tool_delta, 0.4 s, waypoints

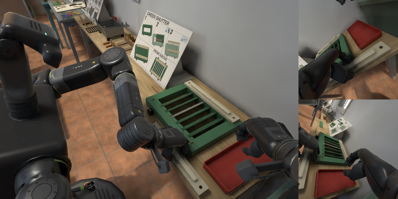R 228 413 281, 0 94 34, 1 -34 94, 15, tips 15 32 124, 23 62 125, 6 62 125, -10 40 66, -21 39 59. L 61 555 342, 9 99 7, -87 11 -49, 31, tips 16 -24 124, 24 -71 126, 7 -71 125, -10 -42 56, -22 -42 51. Base. Camera 592, -3 66 75, 100 5 0

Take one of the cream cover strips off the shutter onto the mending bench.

R500500499500500501501t500500500i501501501m500500500r500500500l500499501 L500502522499500500485t504460482i497524492m498523490r500500500l501500500 B500500500
